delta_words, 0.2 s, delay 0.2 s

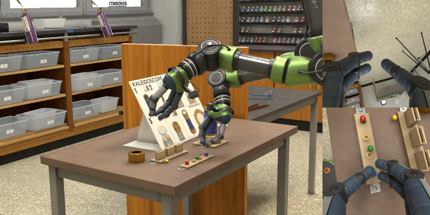R 153 477 1809, -48 84 -24, -71 -22 67, 2, tips 0 -11 145, 12 7 147, -12 9 146. L -20 303 1502, -54 84 9, -60 -31 -74, 14, tips 0 17 145, 12 -14 147, -12 -15 147. Base. Camera 540, 0 19 98, 100 2 0

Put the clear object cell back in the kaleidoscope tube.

R right 9 down 1 near 1 tipaway 2 cw 12 open 18t500492500i500511500m500509500 L right 0 tipaway 0 close 1t500499499i500500500m500500500 B500500500
